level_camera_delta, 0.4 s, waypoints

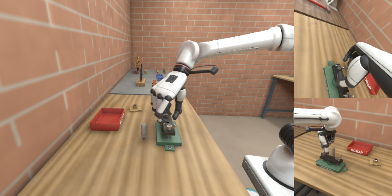R 92 278 493, -2 100 -1, -71 -2 -70, 29, tips 23 29 161, 24 98 157, 9 62 105, -14 57 94, -30 55 85. Base. Camera 1223, 1 35 94, 100 -2 0

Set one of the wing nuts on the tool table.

R504502500500497498491t501506494i500496500m500500499r500500500l500501499 B500500500
